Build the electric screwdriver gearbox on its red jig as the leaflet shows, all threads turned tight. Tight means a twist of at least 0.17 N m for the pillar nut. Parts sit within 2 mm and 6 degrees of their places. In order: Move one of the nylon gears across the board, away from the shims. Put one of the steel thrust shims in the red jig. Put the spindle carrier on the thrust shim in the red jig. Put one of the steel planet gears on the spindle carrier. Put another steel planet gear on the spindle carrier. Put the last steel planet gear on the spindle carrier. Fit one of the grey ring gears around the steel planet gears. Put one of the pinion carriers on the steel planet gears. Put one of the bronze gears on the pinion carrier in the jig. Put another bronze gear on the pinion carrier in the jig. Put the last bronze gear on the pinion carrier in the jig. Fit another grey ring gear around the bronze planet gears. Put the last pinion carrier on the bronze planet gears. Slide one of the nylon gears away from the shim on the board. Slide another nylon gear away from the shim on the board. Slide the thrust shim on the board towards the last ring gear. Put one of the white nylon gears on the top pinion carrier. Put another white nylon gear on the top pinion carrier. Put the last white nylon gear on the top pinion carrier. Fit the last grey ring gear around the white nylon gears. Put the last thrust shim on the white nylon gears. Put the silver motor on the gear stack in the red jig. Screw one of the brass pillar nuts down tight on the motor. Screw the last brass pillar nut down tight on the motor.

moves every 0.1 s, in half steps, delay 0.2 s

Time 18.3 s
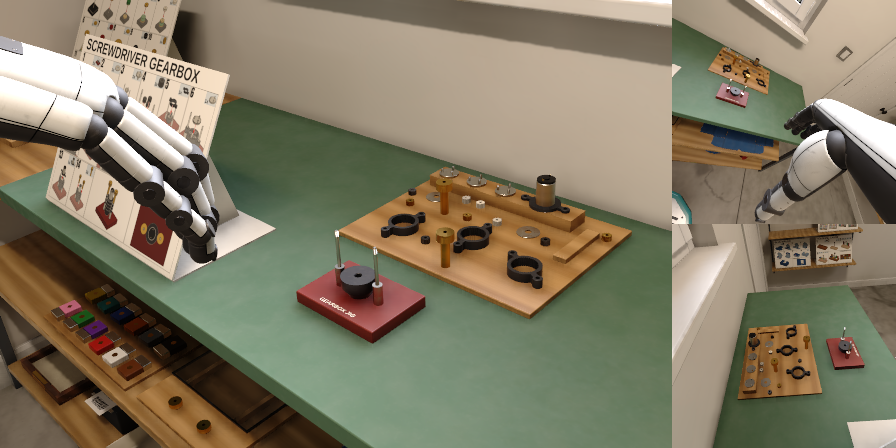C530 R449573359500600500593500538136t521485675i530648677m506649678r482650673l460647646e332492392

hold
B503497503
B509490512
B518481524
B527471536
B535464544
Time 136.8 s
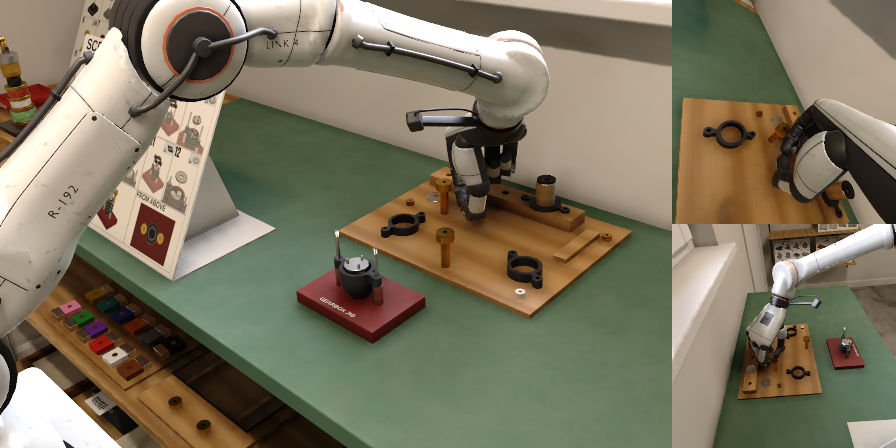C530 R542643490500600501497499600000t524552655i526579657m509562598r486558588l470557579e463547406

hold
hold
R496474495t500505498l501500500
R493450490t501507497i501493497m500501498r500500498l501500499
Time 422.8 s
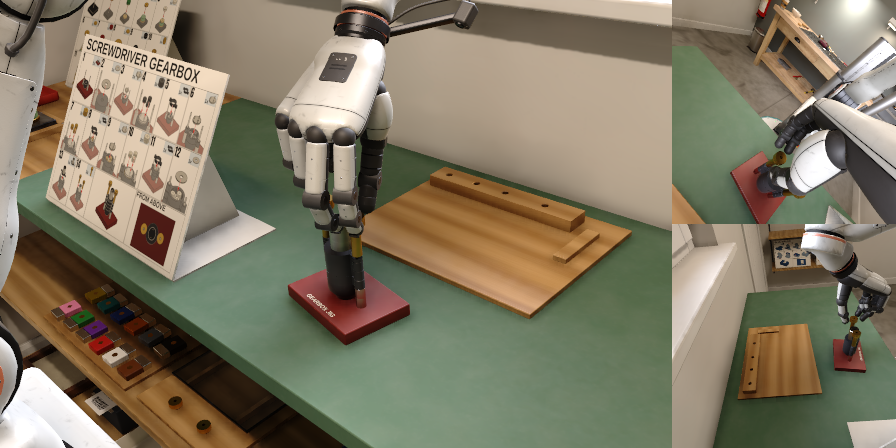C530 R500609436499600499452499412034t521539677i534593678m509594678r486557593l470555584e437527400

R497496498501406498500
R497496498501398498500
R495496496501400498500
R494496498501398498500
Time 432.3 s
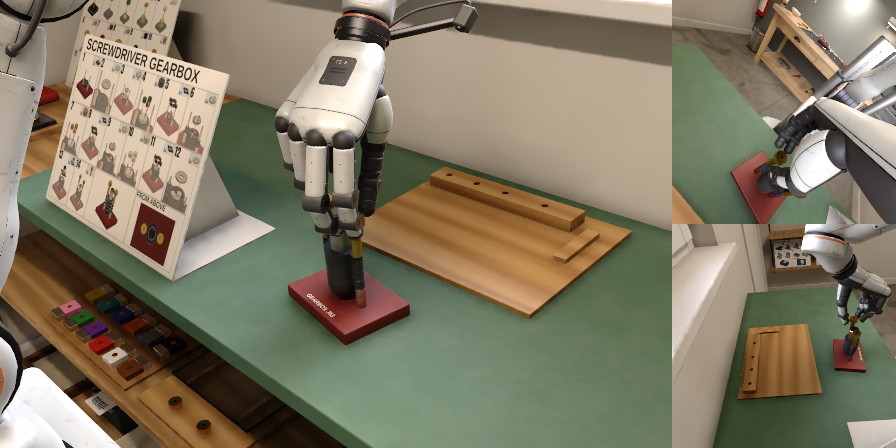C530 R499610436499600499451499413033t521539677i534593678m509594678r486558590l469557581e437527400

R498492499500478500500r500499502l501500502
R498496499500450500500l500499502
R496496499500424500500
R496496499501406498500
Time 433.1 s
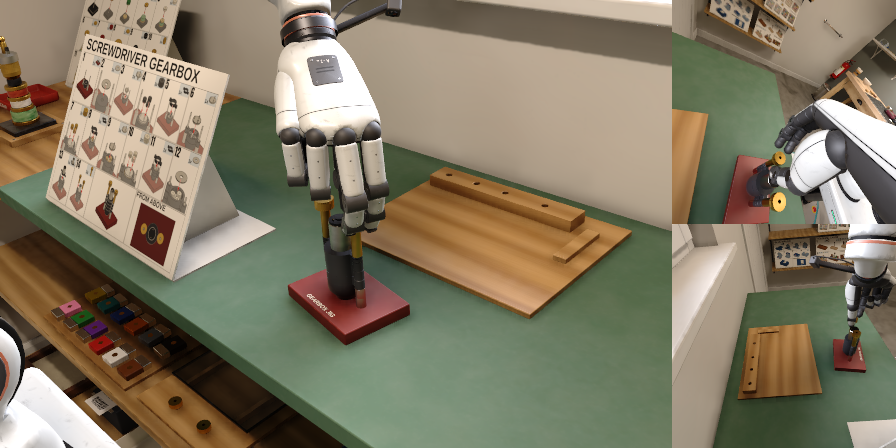C530 R499609436499600499529500404033t521539677i534593678m509594678r486557594l470556585e423520392

R495496496501398498500
R495498496502400497500
R498498496504406498500
R498498496504420498500
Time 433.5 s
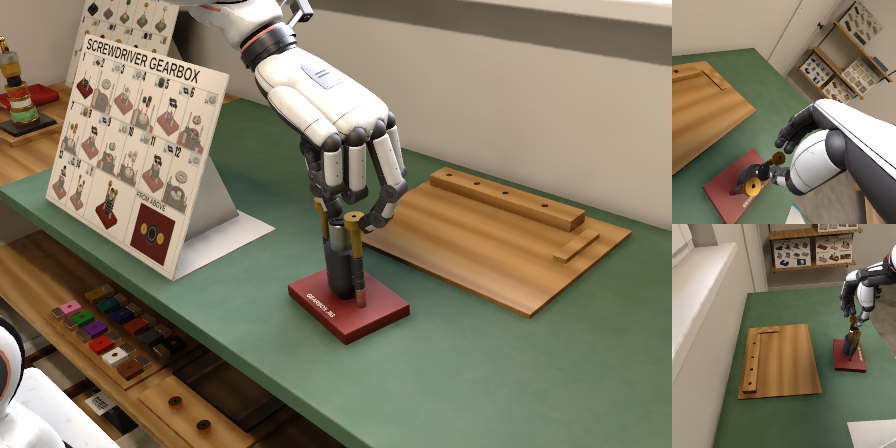C530 R499609436499600498588500452033t521539677i534593678m509594678r486557594l470556584e408516374

R498498496504430498500
R498498496503440500500
R500496497503450500500
R502498497504456498500
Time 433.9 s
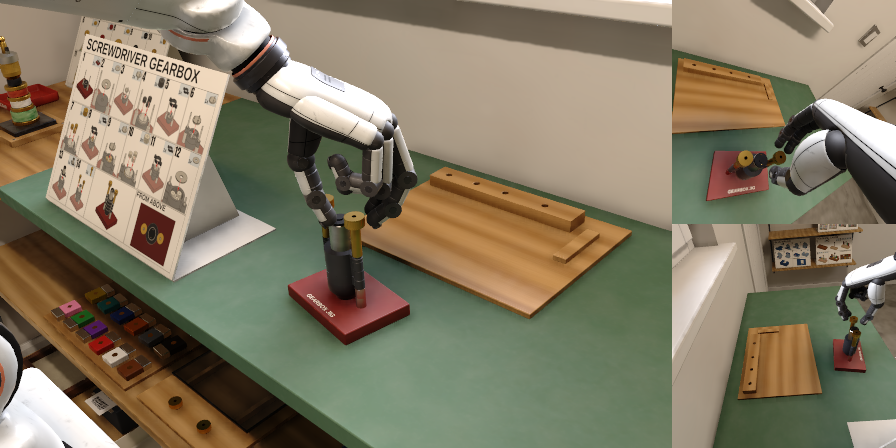C530 R498609436500600499600500504033t521539677i534593678m509594678r486557594l470556584e395517361

R502498497504458498500
R501498496503460500500
R500498497503460500500
R501498498504460501500
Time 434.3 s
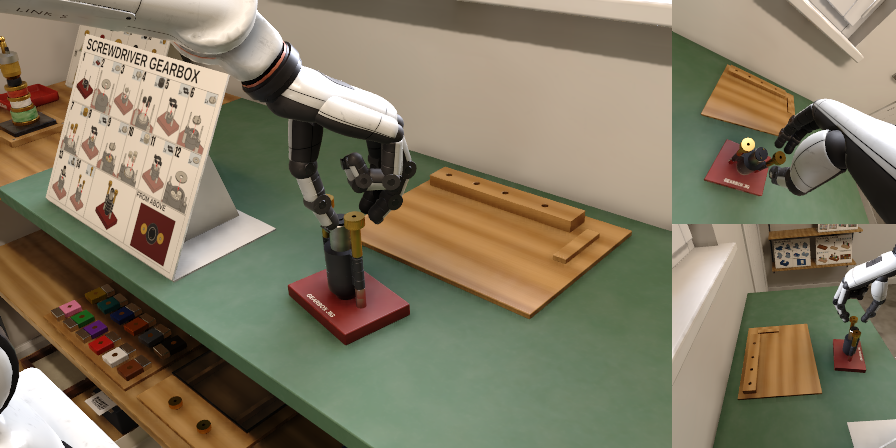C530 R498609435501600499591500542033t521539677i534593678m509594678r486557594l470556584e389518360

R502498497503462502500
R502500497502460501500
R501500498502458501500
R501498498502458501500
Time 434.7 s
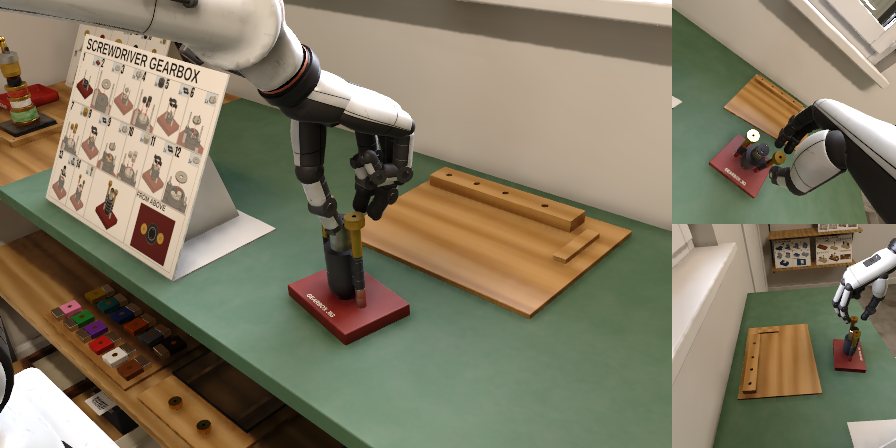C530 R498609435501600500574500568033t521539677i534593678m509594678r486557594l470556584e389518362

R503500500503454502500
R503500500503448502500
R501500498503444502500
R501500498502440501500
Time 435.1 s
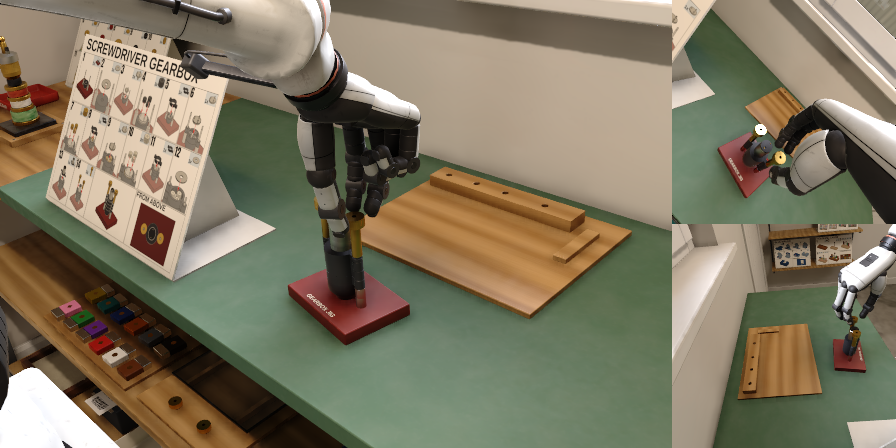C530 R498609435501600500551500586033t521539677i534593678m509594678r486557594l470556584e394517367

R501502498502430501500
R501504498500422503500
R504504498499424504500
R503504500499428504500
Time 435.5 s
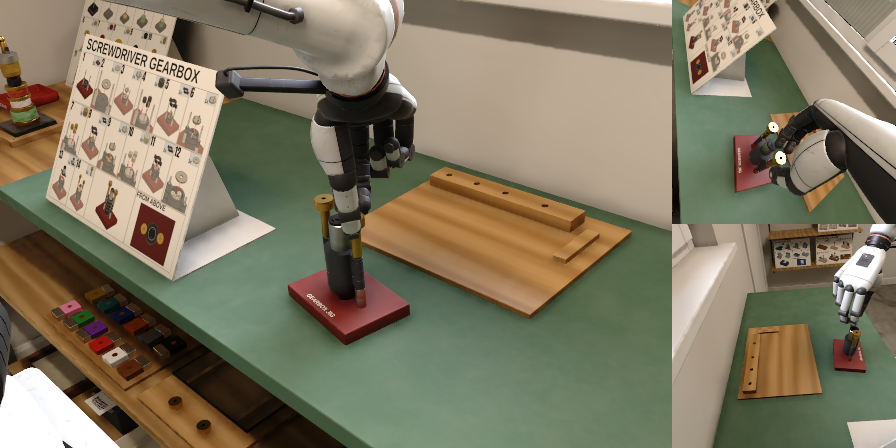C530 R499609435502600501499499600033t521539677i534593678m509594678r486557594l470556584e407516372

R502502501499454504500
R500500500499482504500
hold
hold
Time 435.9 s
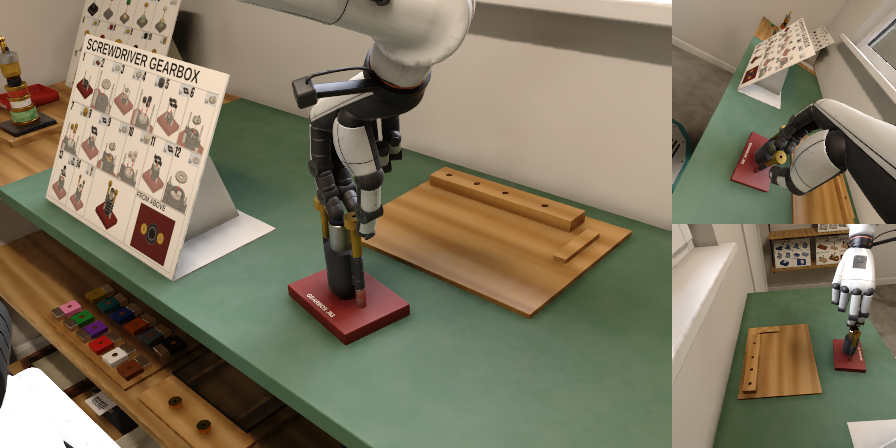C530 R499610435501600501457499590033t521539677i534593678m509594678r486557594l470556584e423518377

R498502499
R498504499t500503500i500498500m500497500
Rt500505500i500496500m500495500
Rt500505500
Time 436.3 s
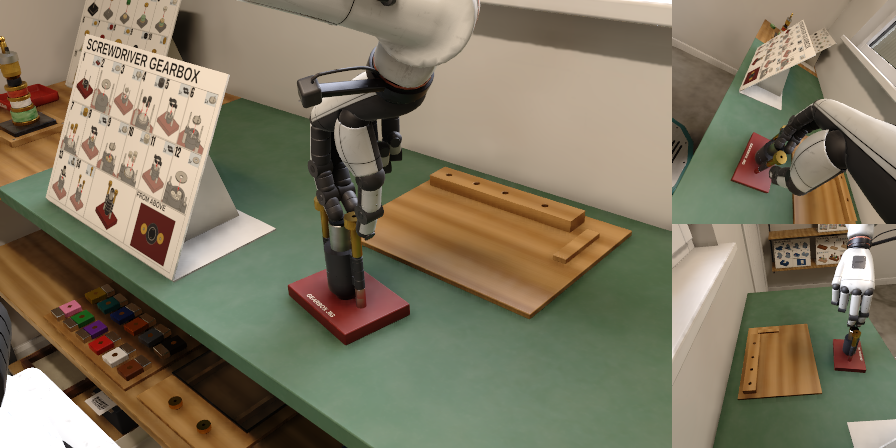C530 R499610435499600501457499590033t521539677i534593678m509594678r486557594l470556584e424518377

Rt500505500i500496500m500495500
Rt500504500i500496500m500495500
Rt500504500i500496500m500495500
Rt500505500i499496500m499500500
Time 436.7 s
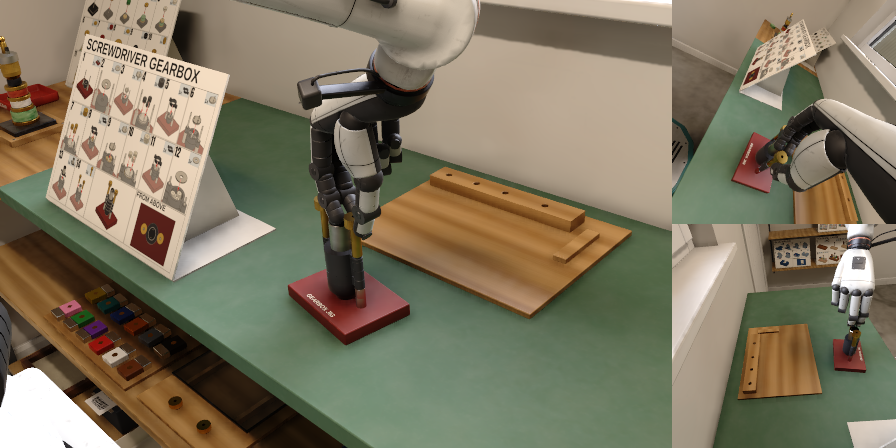C530 R499611435499600501457499590021t522545677i534588678m509588678r486557594l470556584e424518377

Rt499500499i500496500
Rt499499499i500499500m500501499
Rt500506498i499499499m500495498r500500499
Rt501511498i499498499m500493498r500500496l500500496
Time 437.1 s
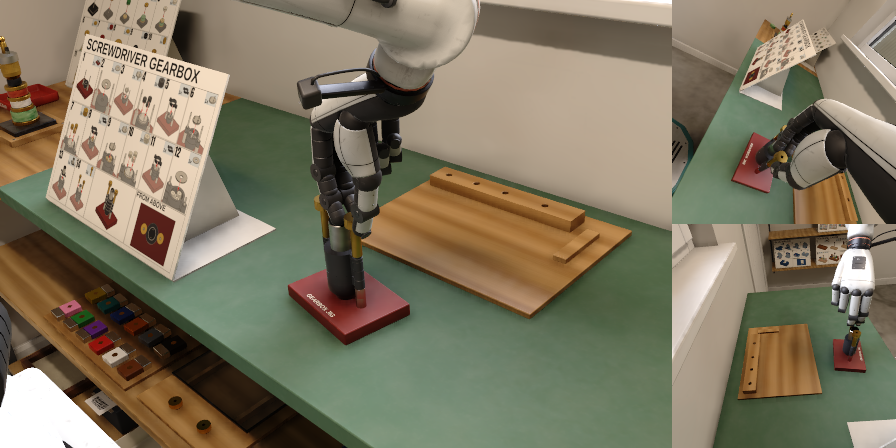C530 R499610435499600501457499590018t522547677i534585678m509588678r486557594l470556584e424518377

Rt501509498i499497499m500494499l501500496
R500498500500504500500t500509498i499496499r500500496l501501496
R498500499500530500500r500500496l501501496
R498500499500558500500m500495498r500500496
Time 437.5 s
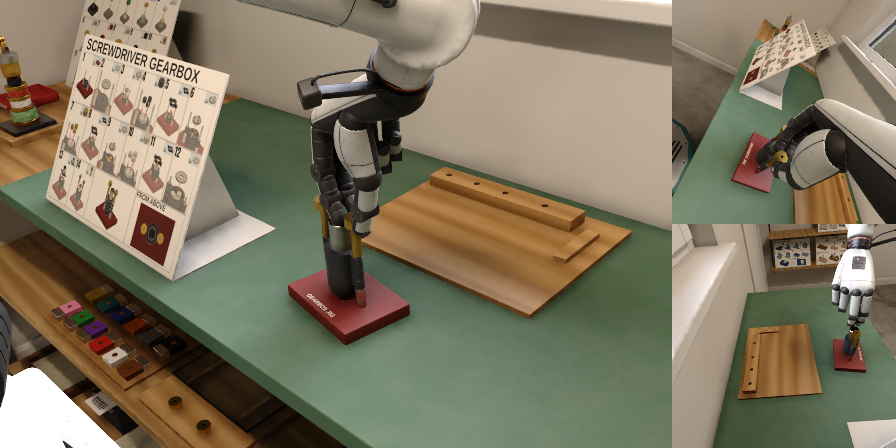C530 R499611435499600501457499590016t522548676i534585678m509587678r486557590l470556581e424518377

R498498499501574498500t500510498m500495498r500501496l500501497
R498498499500582497500t501511497i499495498m500494497r500501496l500501497
R497498500500578497500t501512496m499493497r500501496l500501497
R497498500500568497500t501512496r499501496l500501497
